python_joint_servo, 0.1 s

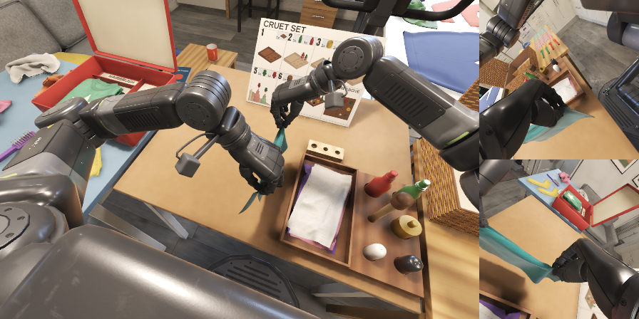R joints 79 17 -72 82 92 -68 -29, 481 56 196, -1 0 -100, 3 100 0, 0, tips 15 41 125, 21 52 126, 4 50 127, -13 47 122, -27 49 109. L joints 62 45 -60 135 86 -73 -10, 279 61 197, 0 0 -100, 3 100 0, 0, tips 15 -45 121, 20 -57 125, 4 -55 124, -13 -53 122, -28 -54 109. Torso joints 290. Base. Head 20 54. Camera 81 26 608, 51 20 -84, 34 -94 -1
right.servo_j([1.371, 0.297, -1.263, 1.427, 1.610, -1.193, -0.505])
right.gripper.move(0.000)
right.move_thumb(0.015, 0.041, 0.125)
right.move_index(0.021, 0.052, 0.126)
right.move_middle(0.004, 0.050, 0.127)
right.move_ring(-0.013, 0.047, 0.122)
right.move_little(-0.027, 0.049, 0.109)
left.servo_j([1.076, 0.793, -1.043, 2.353, 1.493, -1.277, -0.167])
left.gripper.move(0.000)
left.move_thumb(0.015, -0.045, 0.121)
left.move_index(0.020, -0.057, 0.125)
left.move_middle(0.004, -0.055, 0.124)
left.move_ring(-0.013, -0.053, 0.122)
left.move_little(-0.028, -0.054, 0.109)
torso.move(0.290)
base.move(0.000, 0.000, 0.000)
head.move(0.351, 0.948)

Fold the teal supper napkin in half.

right.servo_j([1.368, 0.295, -1.264, 1.423, 1.608, -1.191, -0.508])
right.move_thumb(0.018, 0.065, 0.116)
right.move_index(0.020, 0.039, 0.121)
right.move_middle(0.005, 0.041, 0.122)
left.servo_j([1.071, 0.794, -1.045, 2.352, 1.488, -1.274, -0.171])
left.move_thumb(0.017, -0.055, 0.117)
left.move_index(0.020, -0.047, 0.121)
left.move_middle(0.004, -0.053, 0.123)
left.move_ring(-0.013, -0.054, 0.122)
head.move(0.348, 0.948)
